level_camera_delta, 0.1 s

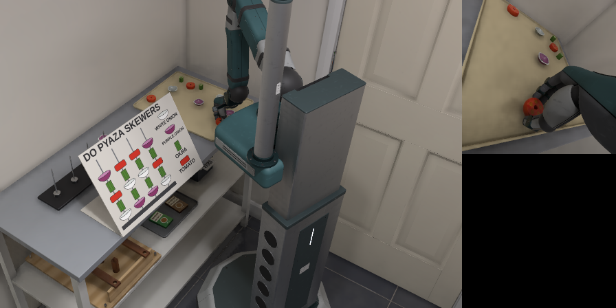R 21 1325 1707, 0 100 0, -39 0 92, 34, tips 15 20 125, 21 70 126, 4 69 126. Base. Camera 1345, 3 66 75, 100 -5 0

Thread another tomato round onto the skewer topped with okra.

R500500500500500500485t500505498i500497499m500499499 B500500500
